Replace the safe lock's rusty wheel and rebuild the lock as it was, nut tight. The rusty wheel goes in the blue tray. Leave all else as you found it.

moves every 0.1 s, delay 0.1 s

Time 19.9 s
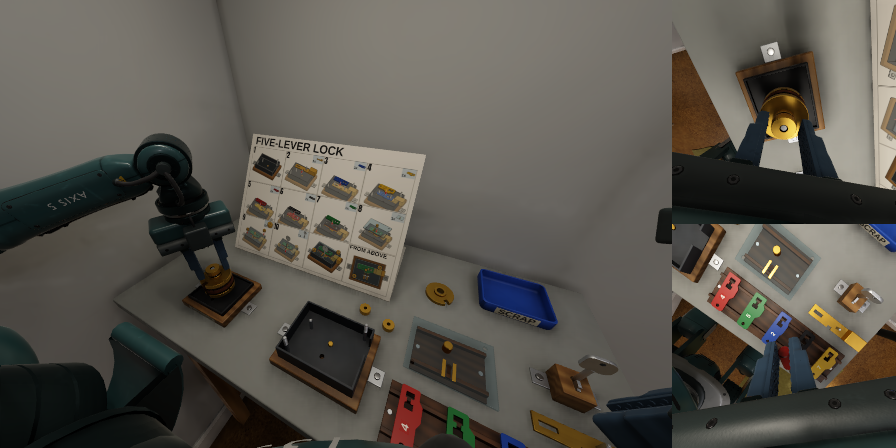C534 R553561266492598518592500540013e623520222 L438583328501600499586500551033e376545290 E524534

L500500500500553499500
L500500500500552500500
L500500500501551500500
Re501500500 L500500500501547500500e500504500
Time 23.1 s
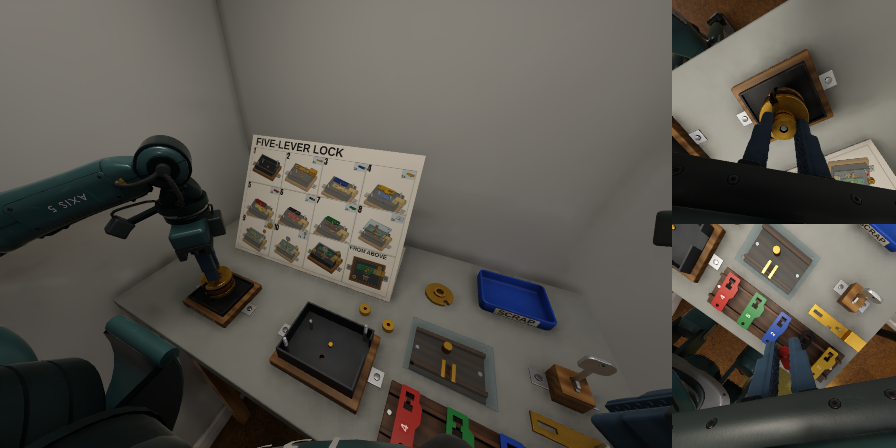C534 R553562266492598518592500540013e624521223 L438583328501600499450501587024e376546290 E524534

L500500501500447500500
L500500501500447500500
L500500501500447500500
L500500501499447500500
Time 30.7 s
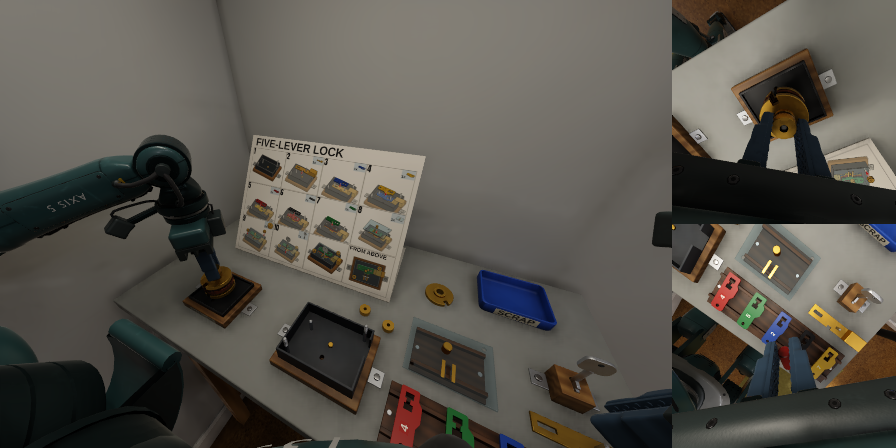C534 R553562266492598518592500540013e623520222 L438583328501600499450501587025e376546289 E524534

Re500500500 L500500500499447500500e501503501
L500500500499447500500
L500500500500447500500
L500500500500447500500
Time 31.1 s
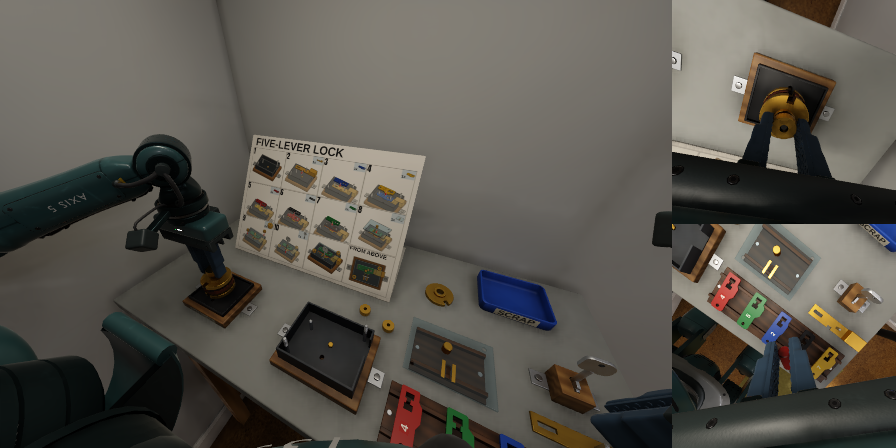C534 R553562266492598518592500540013e623520222 L438583328501600499403501526025e376547290 E524534

L500500500499447500500
L500500500499447500500
L500500500500447500500
L500500500500447500500
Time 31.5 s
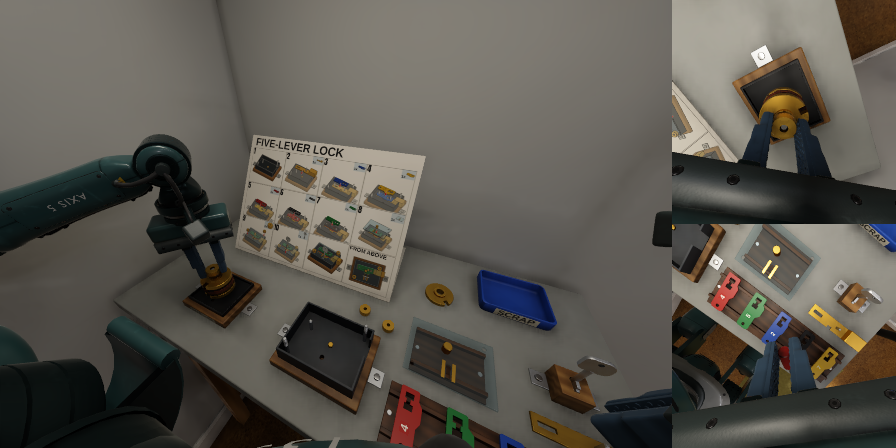C534 R553562266492598518592500540013e623520222 L438583328501600499414501449025e376546290 E524534

L500500500499447500500
L500500500499448500500
L500500500499449501500
L500500500499453501500
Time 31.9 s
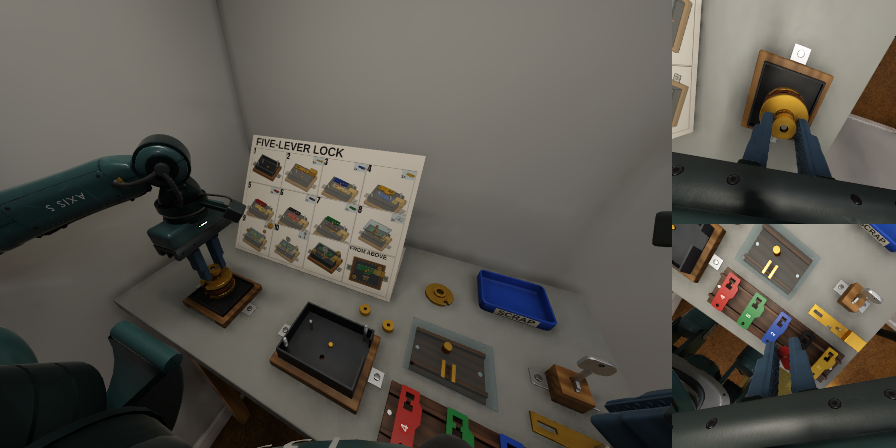C534 R553562266492598518592500540013e623520222 L438583328501600500474500403025e376546289 E524534

Re500500500 L500500500500463500500e501503501
L500500500500474500510
L500500500499486500508
L500500500
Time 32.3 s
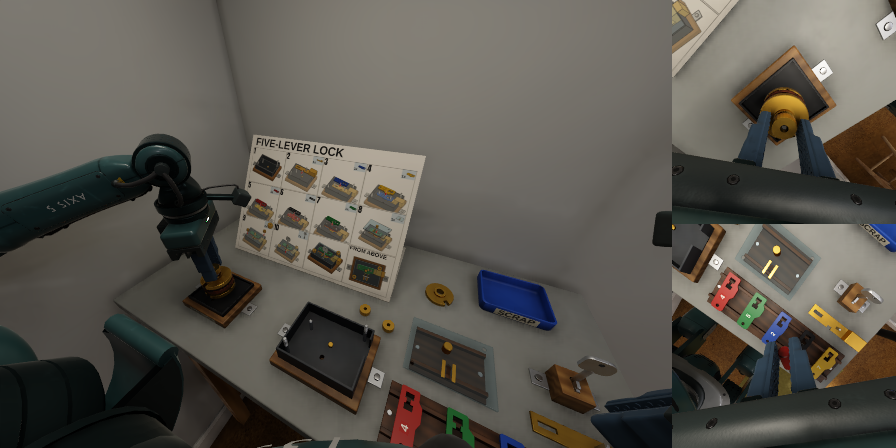C534 R553562266492598518592500540013e623520222 L438583328501600500523499403034e376547290 E524534

hold
L500500500500502500500
L500500500501510500500
L500500500501521500500
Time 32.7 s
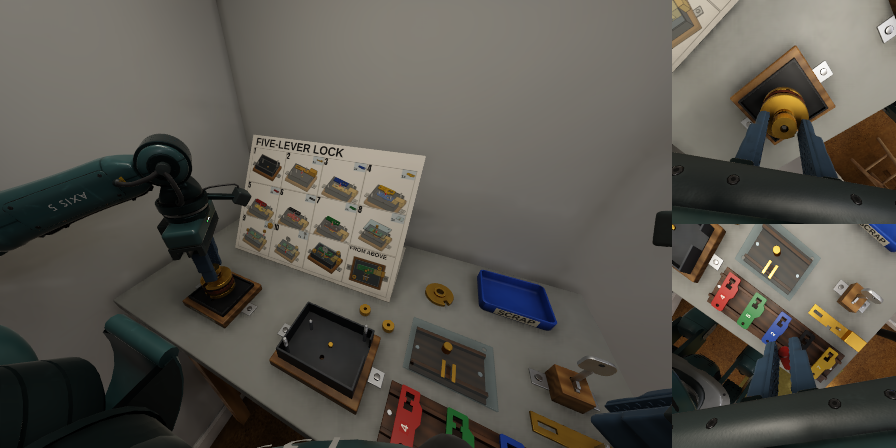C534 R553562266492598518592500540013e623520222 L438583328501600499522499402033e376546290 E524534

L500500500500535500500
L500500500500545500500
L500500500500549500500
L500500500500551500500
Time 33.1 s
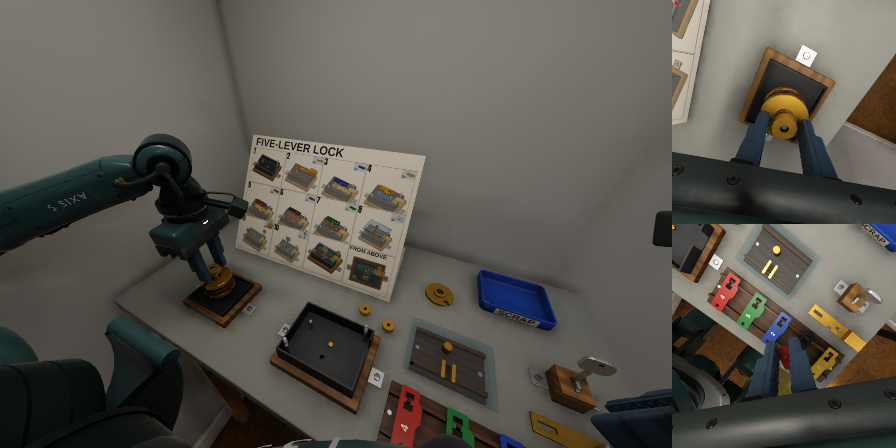C534 R553562266492598518592500540013e623520222 L438583328501600499468500405033e376546290 E524534

L500500500500552500500
L500500500500553499500
L500500500500553499500
L500500500501552500500
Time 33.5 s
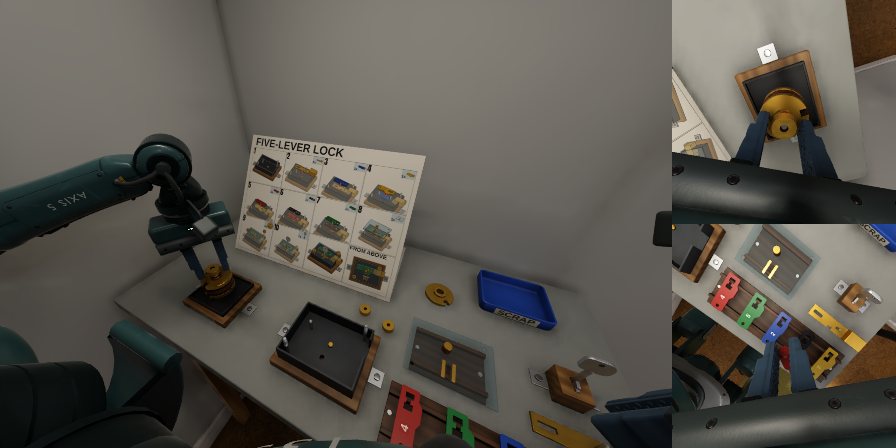C534 R553562266492598518592500540013e623520222 L438583328501600499410500455033e376546290 E524534

L500500500501550500500
Re500500501 L500500500500547500500e500504501
L500500500500537500500
L500500501500527500500
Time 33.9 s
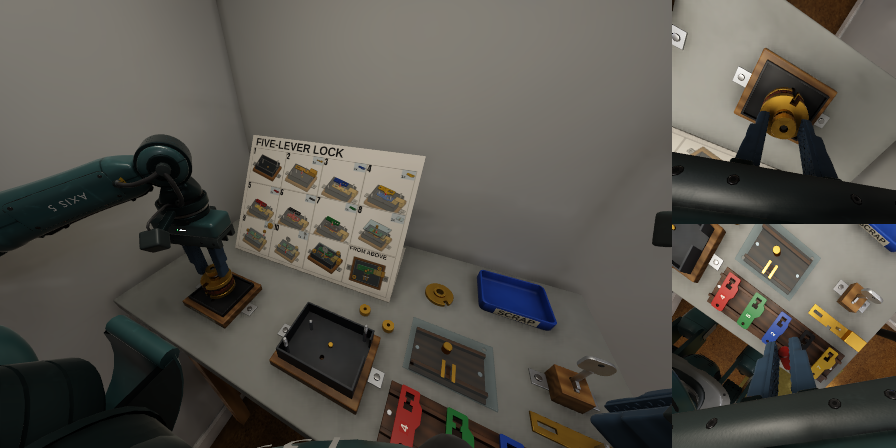C534 R553562266492598518592500540013e623520222 L438583328501600499403501523033e376546290 E524534

L500500500500514500500
L500500500
hold
hold
L500500500500500500467
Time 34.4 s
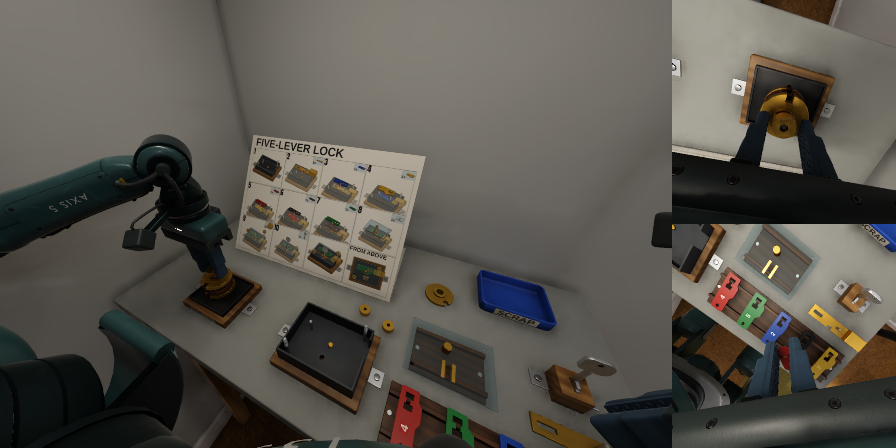C534 R553562266492598518592500540013e624520222 L438583329501600499409501541033e376547290 E524534

hold
hold
hold
L500500500500498500500
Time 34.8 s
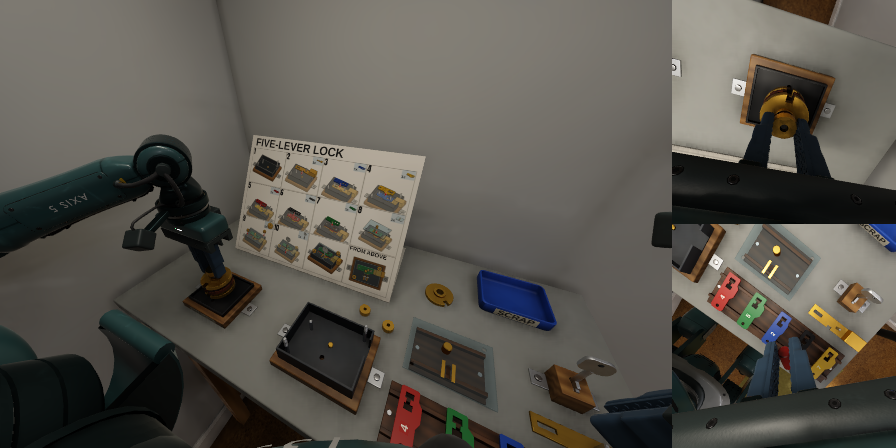C534 R553562266492598518592500540013e623520222 L438583329501600499409501541023e376547290 E524534

L500500500500490500500
L500499500500479500500
L500499500500466500500
L500499500500456500500
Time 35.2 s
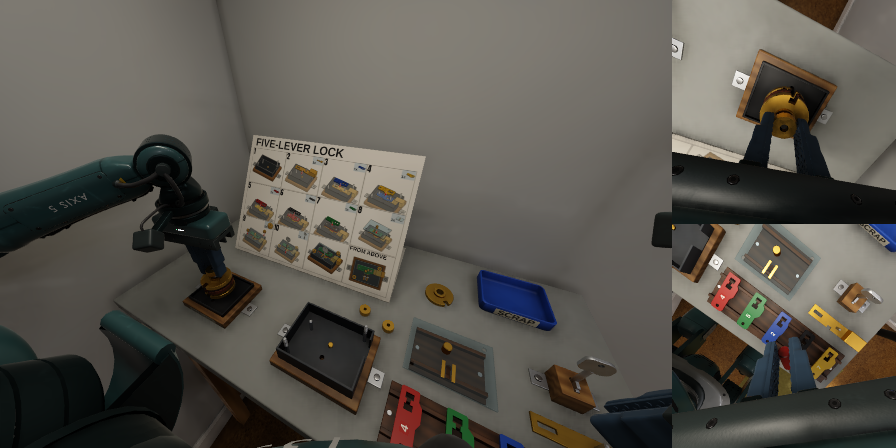C534 R553562266492598518592500540013e624520222 L438583328501600500402501520023e376547290 E524534

L500499500499450500500
L500499500499448500500
L500498500500448500500
L500498500500448500500
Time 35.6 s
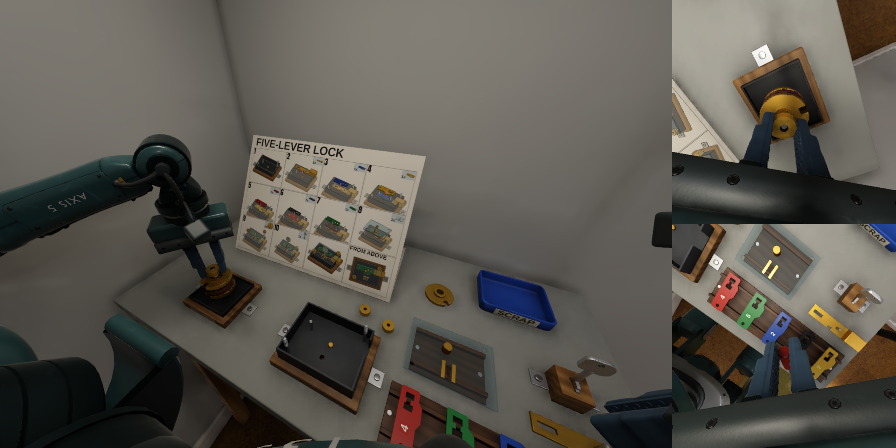C534 R553562266492598518592500540013e624520222 L438583328501600499414501448023e376546290 E524534

L500498500499447500500
L500498500499448500500
L500497500499450501500
L500497500499453501500
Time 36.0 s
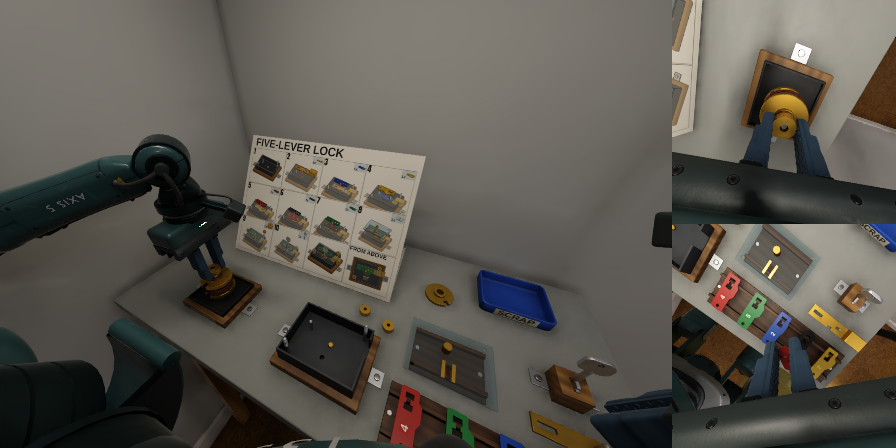C534 R553562266492598518592500540013e624520222 L438583328501600499475500403023e376546289 E524534

L500497500500463500500
L500498500500474500500
L500500500500486500500
hold
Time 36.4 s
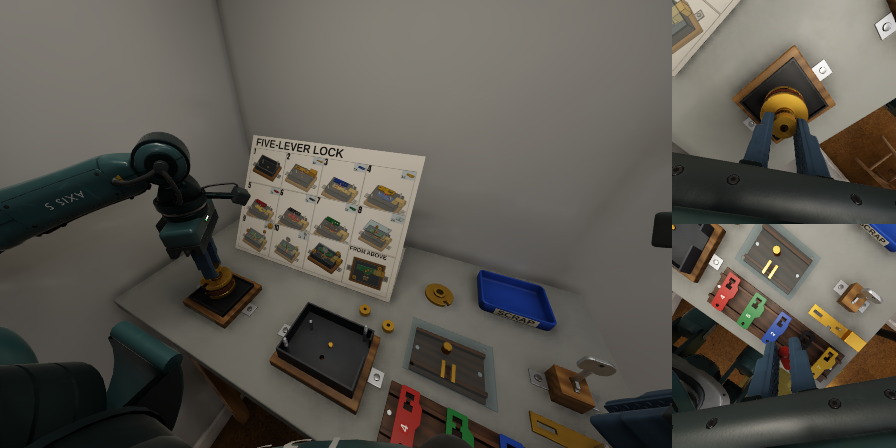C534 R553562266492598518592500540013e624520222 L438582329501600500524499403023e376546289 E524534

hold
L500495500
L500490500500503500500
L500487500500514500500
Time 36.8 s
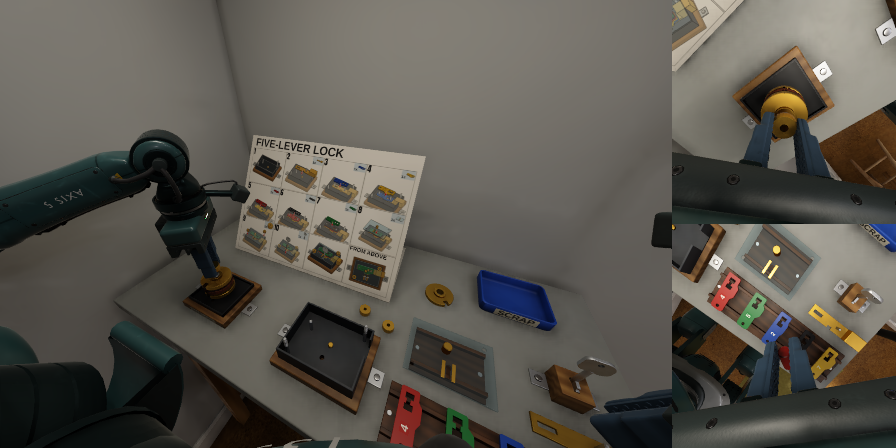C534 R553562266492598518592500540013e624520222 L438581328501600500524499403023e376546290 E524534

L498487500500527500500
L491492498500538500500
L484498497500544500500
L481502496500546500500
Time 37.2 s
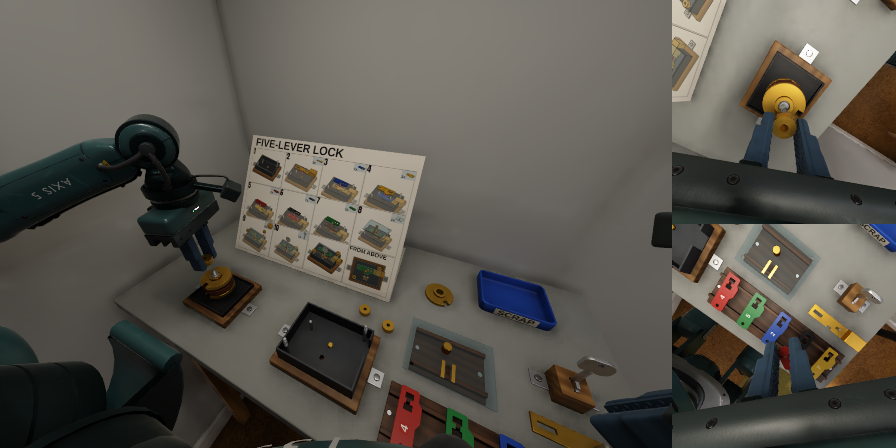C534 R553562266492598518592500540013e623520222 L436577328501600499480500402023e376545289 E524534

L480504496500546500500
L480504495500546500500e495514483
L479504495501546500500
L479504496501547500500e494507479
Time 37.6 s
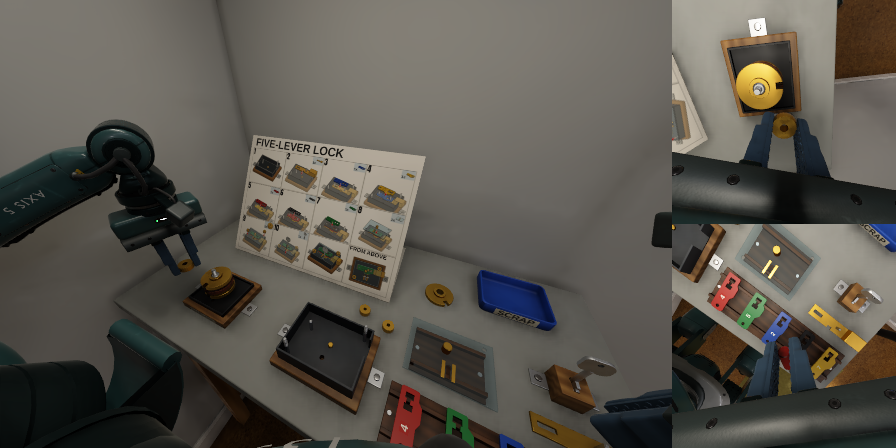C534 R553562266492598518592500540013e624520222 L427578326501600499423501436023e373550282 E524534

L479504496500547500500e494497478
L480503496500547500500e493492476
L480504496500547500500e494489476
L482509495500546500500e495485475
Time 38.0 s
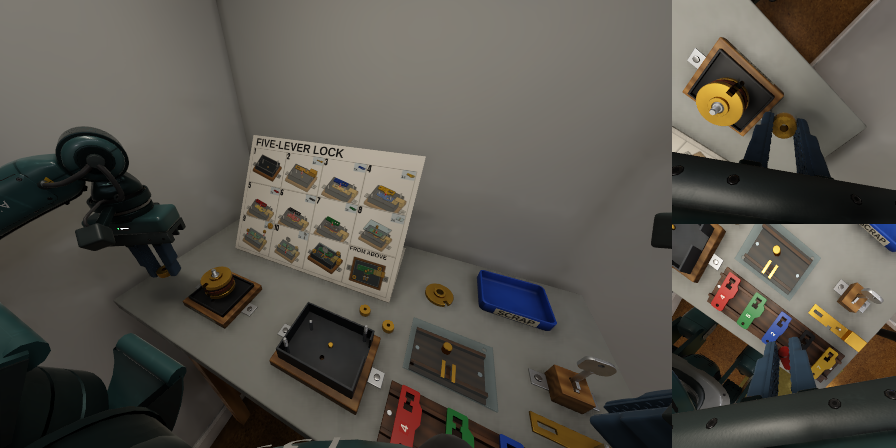C534 R553562266492598518592500540013e624520222 L418580325501600499400501501023e371550273 E524534

L484516496501545500500e497484477
L490530498501542500500e497491481
Re501502500 L496540500500537500500e499498488
L499536500500528500500e499499494
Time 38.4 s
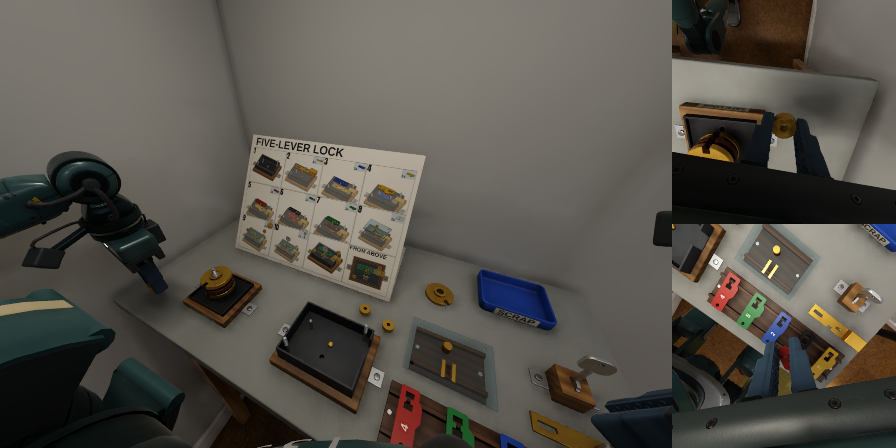C534 R553562266492598518592500540013e623520222 L412589323501600499420501560023e369544263 E524534

L500527500501518500500e499498496
L500518499500509500500e499499498
L500512500500504499517e499500499
L500506500e500501500
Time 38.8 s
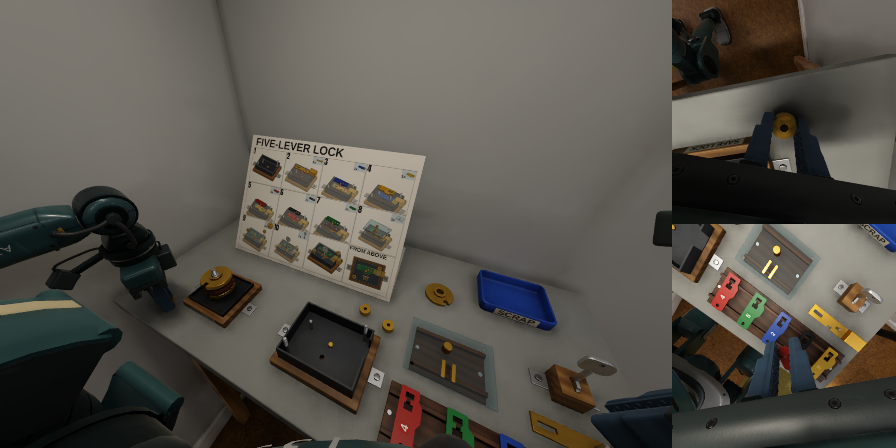C534 R553562266492598518591500540013e624521223 L412601323501600499437501578025e369544261 E524534

L500502500
hold
hold
hold
L500492500
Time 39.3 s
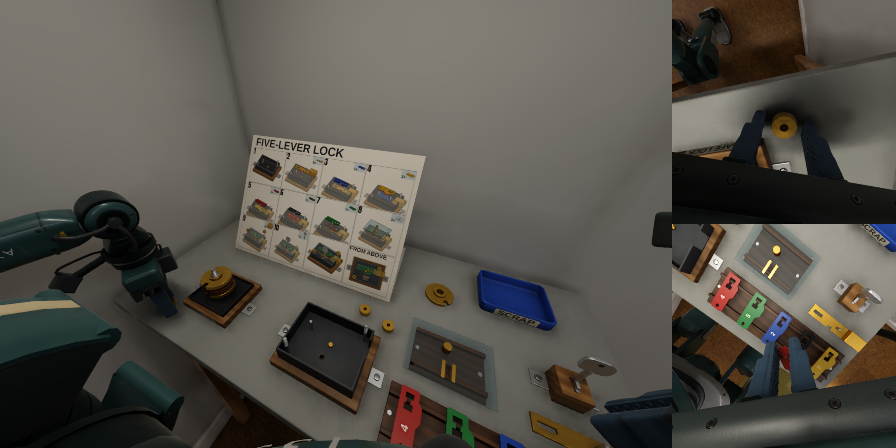C534 R553562266492598518592500540013e624521223 L412602323501600499437501578040e369544261 E524534

L500483500500501501530
L500473500500511500500
L500467500500522500500
L503464501500532500500e501504510
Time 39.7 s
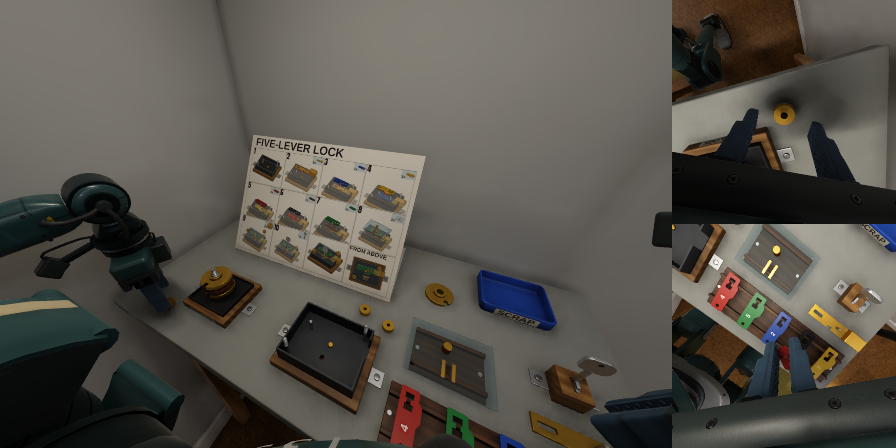C534 R553562266492598518592500540013e624521223 L412593323501600500446501584060e369544261 E524534

L506466502500539500500e501504515
L511477503500543500500e502502518
L515489503500544500500
L517495503500543500500
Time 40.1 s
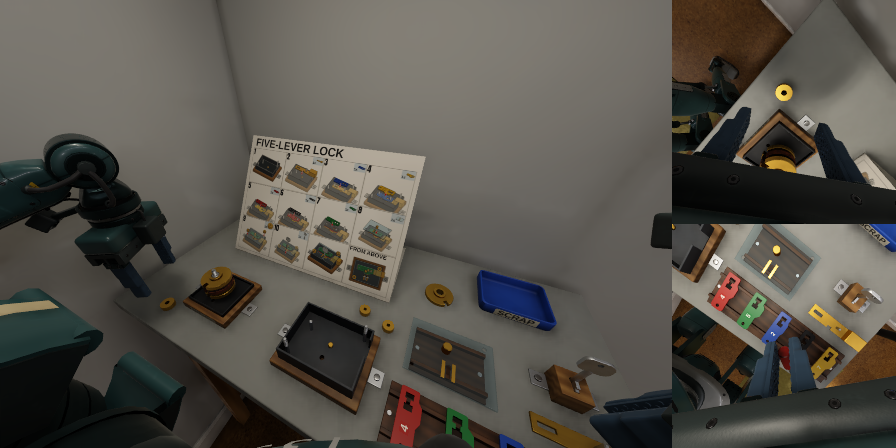C534 R553562266492598518592500540013e624521223 L416581324501600500502500600070e369546267 E524534

L518498504500543500500
L518499504500544500500
L518498504500544499500
L518497504500543499500
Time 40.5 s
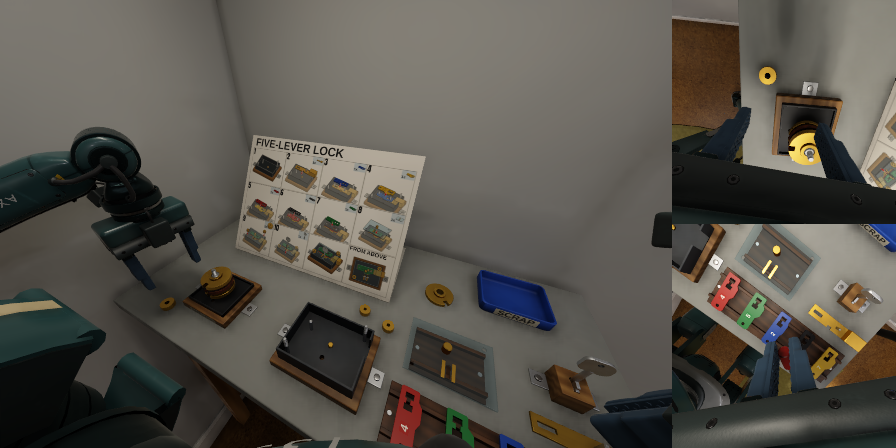C534 R553562266492598518592500540013e624521223 L423580326501600499563500578070e371545274 E524534

L518498504500543500500
L518498503500544500500
L518498503500544500500
L518498504500543500500
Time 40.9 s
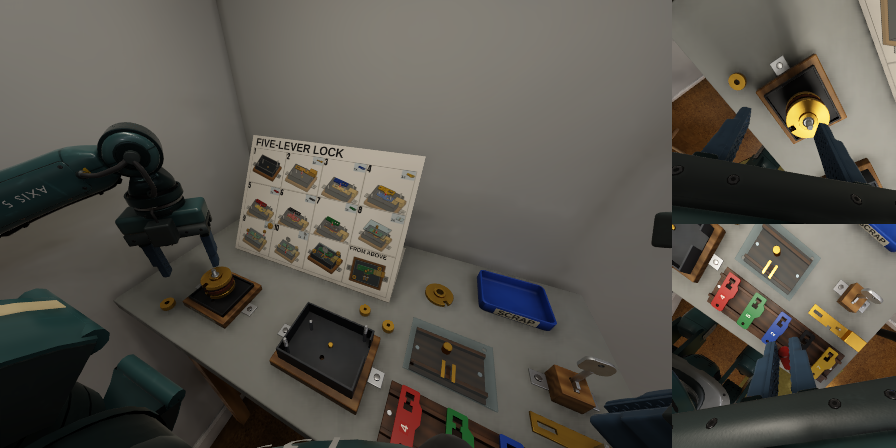C534 R553562266492598518592500540013e624521223 L431579327501600499597499524070e373544282 E524534

L518500504500542499500
L513508503500538499500
L507517502501531500500
L503522501501518500500
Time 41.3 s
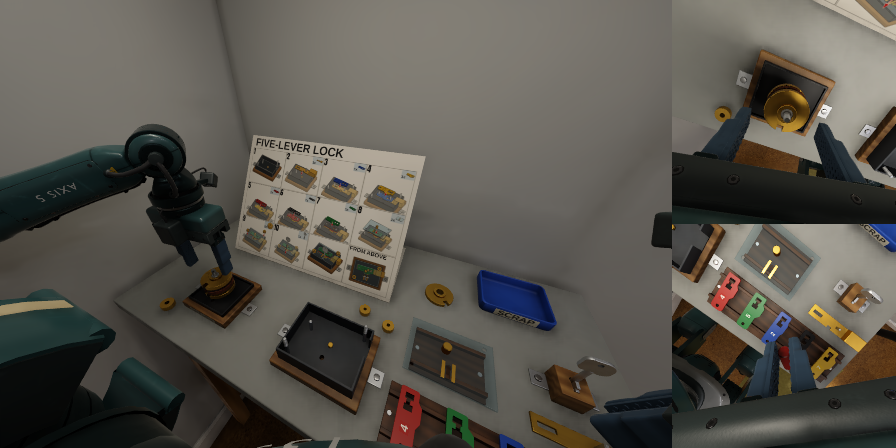C534 R553562266492598518592500540013e624521223 L438581328501600499594499465070e375543289 E524534

L501521500500506500460
L500513499500501500460
L500504499500500500460
L500500500500500500460
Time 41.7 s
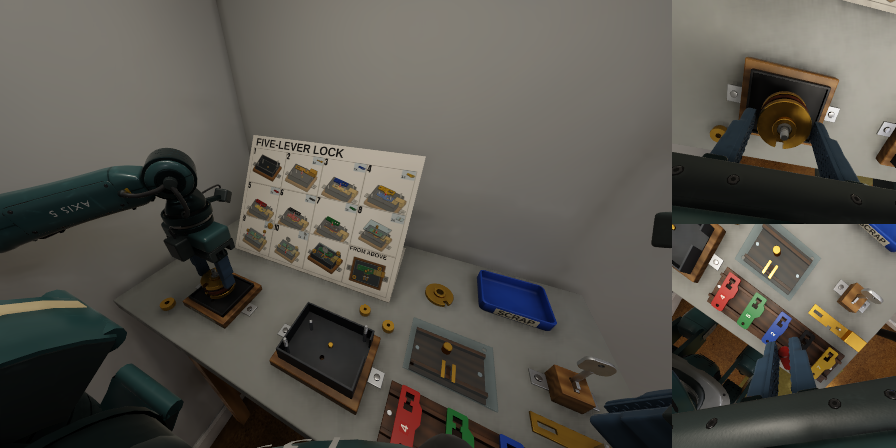C534 R553562266492598518592500540013e624521223 L438588328501600499589499455056e375543288 E524534

L500499500500500500490
L500499500500499500490
L500499500500499500490
hold
hold
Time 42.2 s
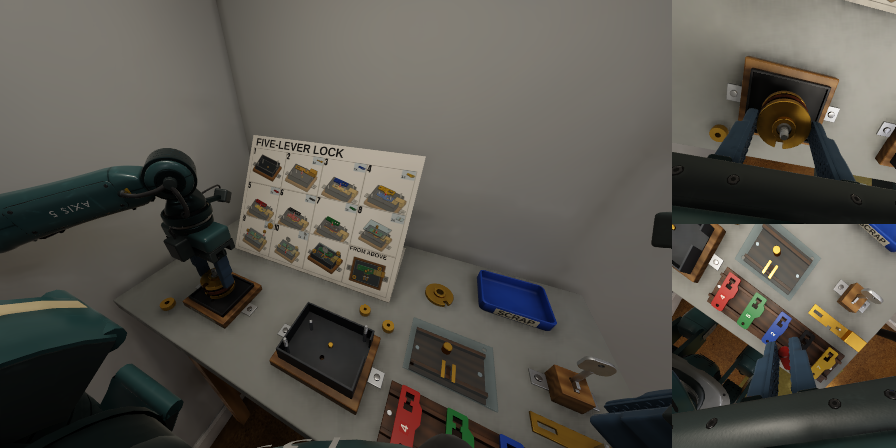C534 R553562266492598518592500540013e624521223 L438588328501600499590499456055e375543288 E524534

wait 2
L500493500
L500485500
L500481500
L502481501
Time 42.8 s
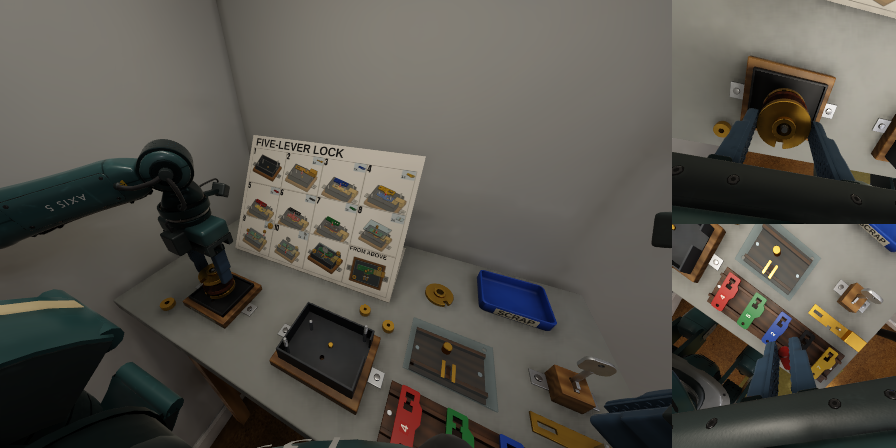C534 R553562266492598518592500540013e624521223 L438584328501600499590499456055e375543289 E524534

L512483504
L525487507
Re500500500 L538496510e522495538
L547504512
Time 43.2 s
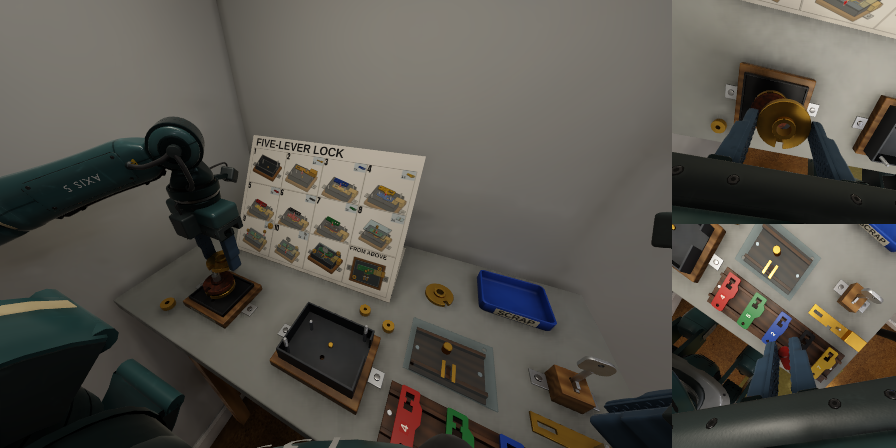C534 R553562266492598518592499540013e624521223 L446578330501600499590499456055e379543296 E524534

L549511513
L545519511
L532532508
L518542504
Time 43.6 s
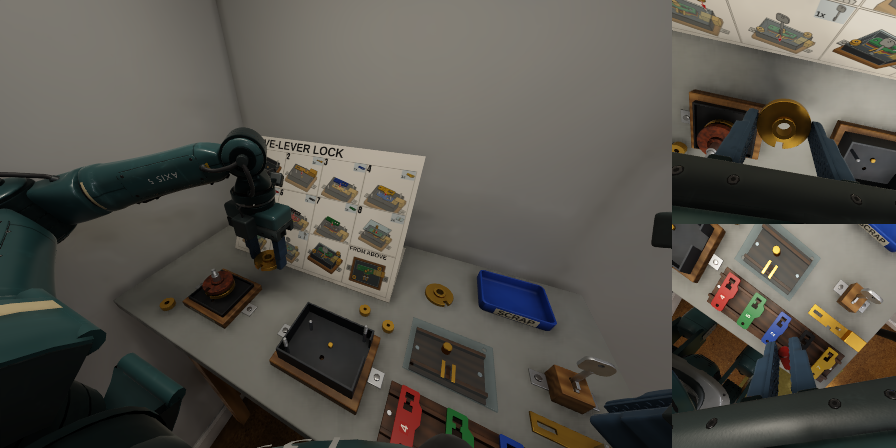C534 R553562266492598518592500540013e623521223 L465584335500600499590499456055e393541313 E524534

L507540501
L502531500
L500520500
L499513500500500499513
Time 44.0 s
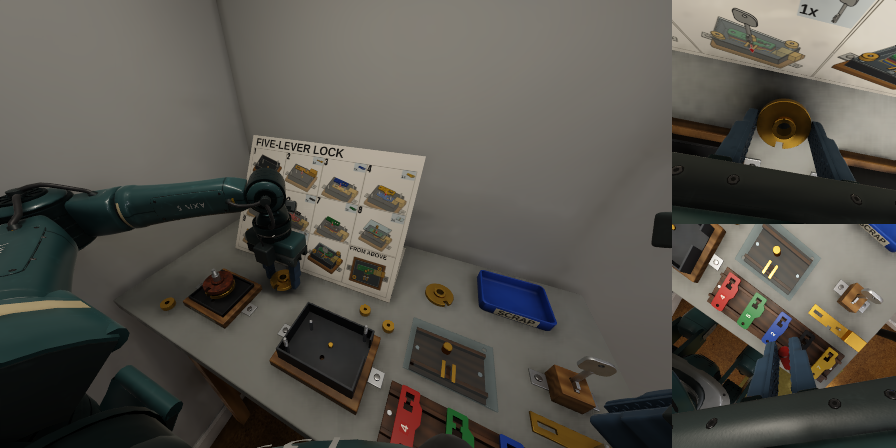C534 R553562266492598518592500540013e624521223 L469600336500600499590499456055e396546316 E524534

L499507500
hold
L500500499
hold
hold
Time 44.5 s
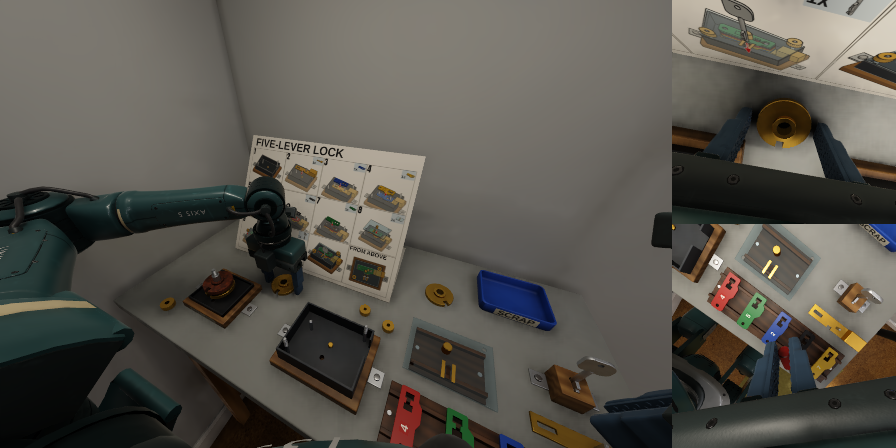C534 R553562266492598518592500540013e624521223 L469602336501600499590498456068e395547316 E524534

hold
L500492500
L500483500
Re500500500 L500470501e501488501
L497461500
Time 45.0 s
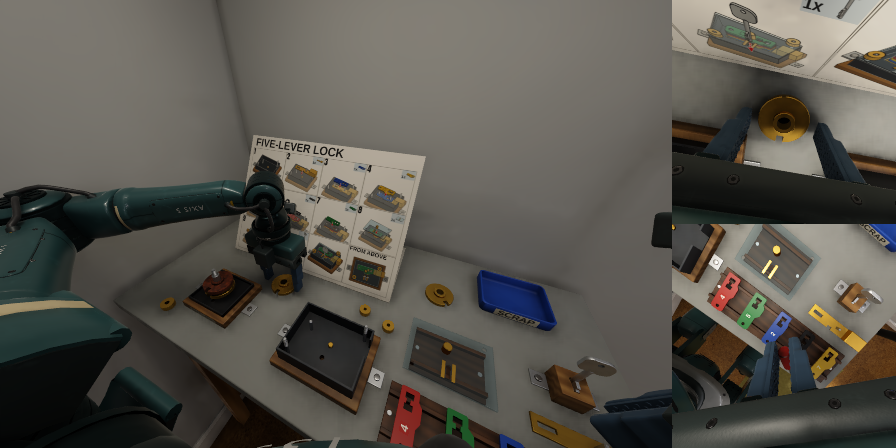C534 R553562266492598518592500540013e624521223 L469599336501600499590498456068e395546316 E524534

L487460497
L474465493
L463477490
L456488489
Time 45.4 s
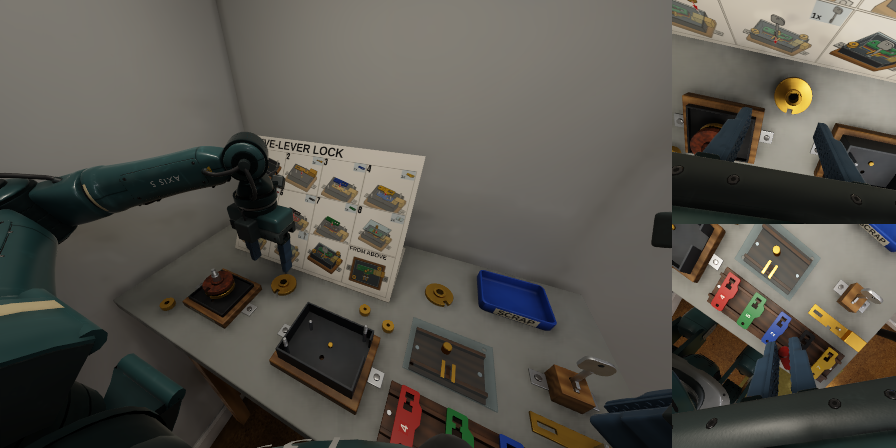C534 R553562266492598518591500540013e624521223 L463582334501600499590498456068e391541312 E524534

L453495488
L455498488
L467507491
L481517495
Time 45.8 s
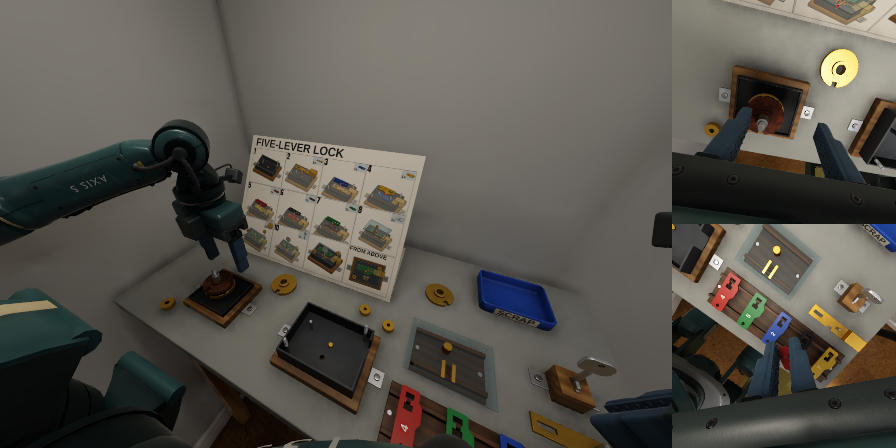C534 R553562266492598518591500540013e624521223 L444579330502600499590498456068e379543295 E524534

L492522498
L497522500
L500519500
L500513500
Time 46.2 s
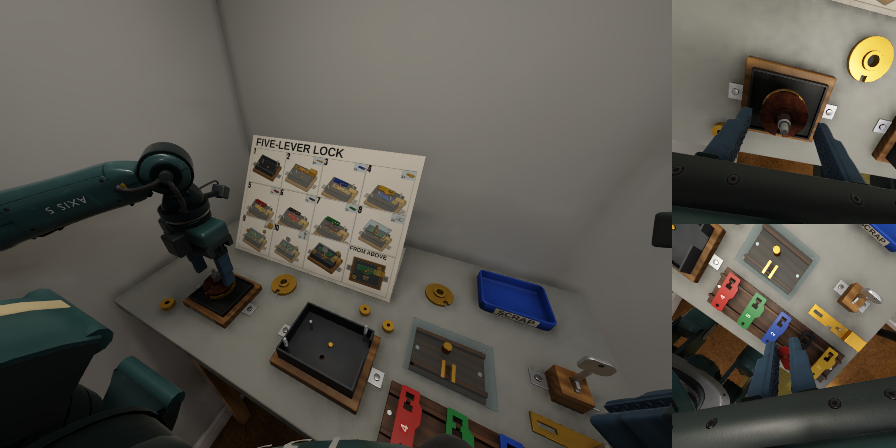C534 R553562266492598518592500540013e624521223 L438587328502600499590498456068e375544288 E524534

L500507500
hold
hold
L500499500500500500460
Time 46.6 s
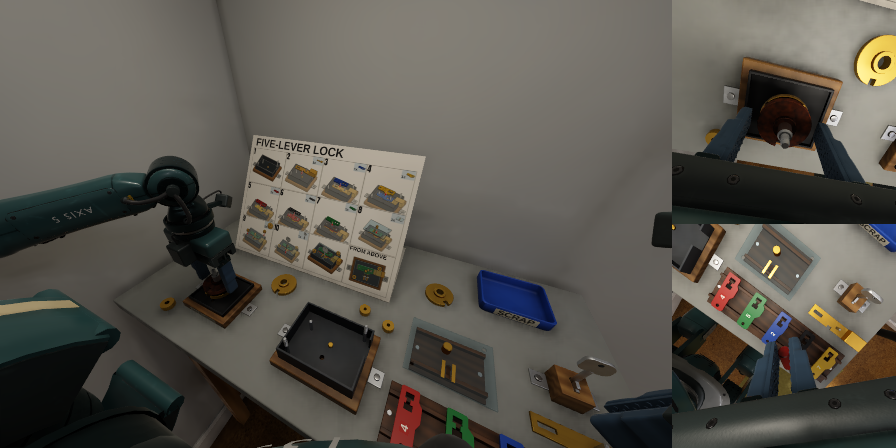C534 R553562266492598518592500540013e624521223 L438591328501600499590498456068e375544287 E524534

L500499500500500500460
L500500500500500500460
L500500500500500500460
L500500500500500500490
